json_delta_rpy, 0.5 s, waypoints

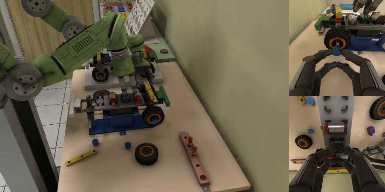R 351 -68 164, 17 0 -99, 0 100 0, 0, tips 19 -4 144, 18 5 144, -18 5 146, -18 -4 146. L 426 67 77, 0 -88 -48, -100 -1 0, 16, tips 19 16 146, 18 -17 146, -18 -5 143, -18 5 143. Base. Camera 281 -809 670, 14 80 -58, 99 -17 0

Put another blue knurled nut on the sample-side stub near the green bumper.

{"right": {"position": {"x": -0.9, "y": -1.1, "z": -9.4}, "rotation": {"roll": -0.1, "pitch": -0.6, "yaw": 0.0}, "thumb": {"thumb_x": -0.1, "thumb_y": 28.1, "thumb_z": -18.9}, "index": {"index_x": 0.0, "index_y": -40.5, "index_z": -31.1}, "middle": {"middle_x": 0.0, "middle_y": -41.9, "middle_z": -33.0}, "ring": {"ring_x": 0.0, "ring_y": 41.9, "ring_z": -34.3}}, "left": {"position": {"x": -1.2, "y": -9.6, "z": -0.4}, "rotation": {"roll": 0.3, "pitch": 0.0, "yaw": 0.0}, "grip": 0.01, "thumb": {"thumb_x": 0.0, "thumb_y": -15.5, "thumb_z": -7.5}, "index": {"index_x": 0.0, "index_y": 22.9, "index_z": -10.4}, "middle": {"middle_x": 0.0, "middle_y": 15.8, "middle_z": -8.1}, "ring": {"ring_x": 0.0, "ring_y": -16.4, "ring_z": -9.1}}, "base": {"forward": -0.3, "left": -0.5, "turn_left": 0.0}}
